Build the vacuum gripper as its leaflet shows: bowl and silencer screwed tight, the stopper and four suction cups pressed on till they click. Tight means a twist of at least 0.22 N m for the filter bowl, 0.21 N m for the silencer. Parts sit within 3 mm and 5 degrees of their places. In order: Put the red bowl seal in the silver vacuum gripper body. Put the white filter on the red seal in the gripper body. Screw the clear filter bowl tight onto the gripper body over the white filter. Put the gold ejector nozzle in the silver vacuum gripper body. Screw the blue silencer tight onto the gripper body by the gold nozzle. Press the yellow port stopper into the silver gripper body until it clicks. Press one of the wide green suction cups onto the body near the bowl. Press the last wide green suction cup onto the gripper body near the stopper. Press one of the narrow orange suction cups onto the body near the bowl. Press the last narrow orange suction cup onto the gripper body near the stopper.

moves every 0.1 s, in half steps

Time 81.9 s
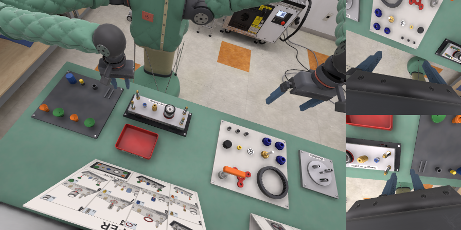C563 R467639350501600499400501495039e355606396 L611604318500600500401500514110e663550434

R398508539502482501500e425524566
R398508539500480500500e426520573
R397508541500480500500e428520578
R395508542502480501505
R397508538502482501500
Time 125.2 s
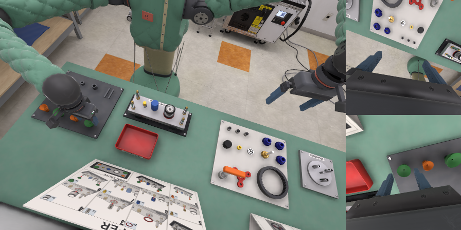C563 R439657317500600501404500529056e346615402 L611604318500600500401500514110e664550434

R496508500
hold
hold
hold
R498508504
R498518504
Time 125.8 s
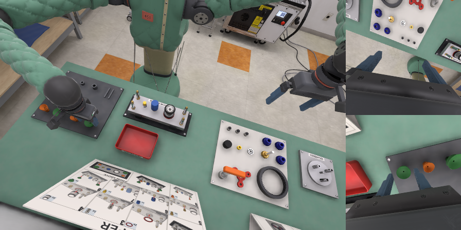C563 R439660317500600500404500529056e346617402 L611604318500600500401500514110e664550434

R498524504
R498524504500502500500
R498520504
R498512504
hold
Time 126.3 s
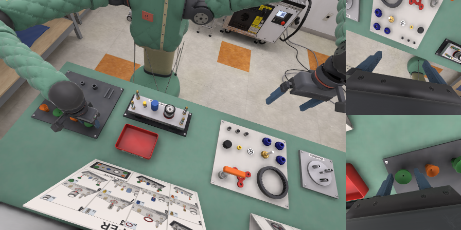C563 R439665318500600501405500530056e346619403 L611604318500600500401500514110e664550434

hold
R499496502500500500471
hold
hold
hold
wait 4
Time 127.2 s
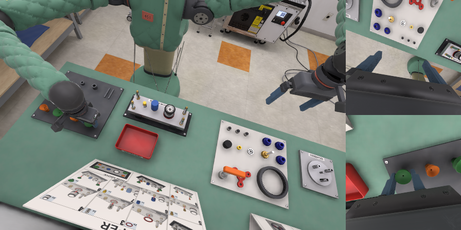C563 R439665317500600501405500530038e346619403 L611604318500600500401500514110e664550434

R499474502
R501452503
R509440504
R520442505
R532442507
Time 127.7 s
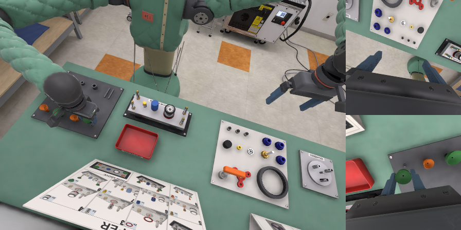C563 R441654318500600500405500530038e347615401 L611604318500600500401500514110e664550434

R545442509e534470472
R562444510
R573450514
R588462516
R594472517
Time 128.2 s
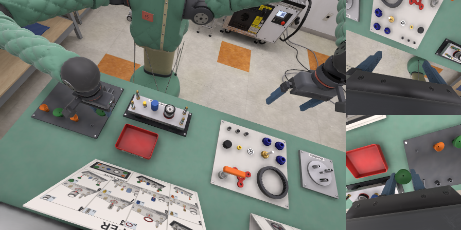C563 R459641321500600501405500530038e358607393 L611604318500600500401500514110e664550434

R602478519
R605480518e576484450
R605482518e579482452
R608482520
R608482520
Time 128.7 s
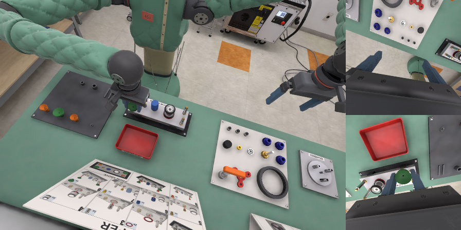C563 R487637325500600501405499530038e376602382 L611604318500600500401500514110e663550434

R604482520
R602484519
R602484519
R602488519
R600492518e592488472
